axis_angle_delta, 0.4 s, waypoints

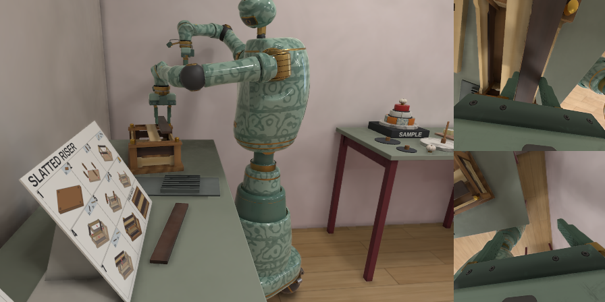R 361 -343 372, 0 -1 -100, -1 -100 1, 110. L 477 13 180, 0 0 -100, -99 -13 0, 41. Base. Camera 431 1385 485, -17 -94 -31, -99 16 4

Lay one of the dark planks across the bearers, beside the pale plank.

right position: 0.0 0.0 0.0
left position: -0.3 0.0 -2.4; rotation: 0.85 0.52 0.00 0.5; gripper: 3.1
base: 0.0 0.0 0.0
